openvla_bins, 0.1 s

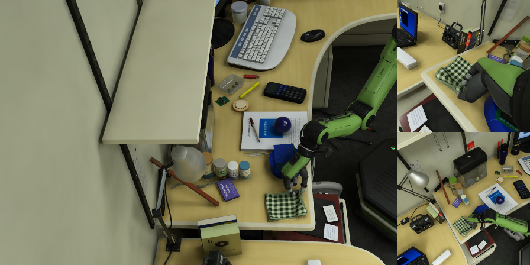R 347 205 1698, 23 85 47, -94 32 -14, 9, tips 15 29 124, 15 64 125, 7 44 74, -10 40 66. Camera 1452, -12 -66 -74

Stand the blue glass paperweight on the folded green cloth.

128 125 125 128 128 128 26 128 128 128 128 128 128 128 128 128 128 128 128
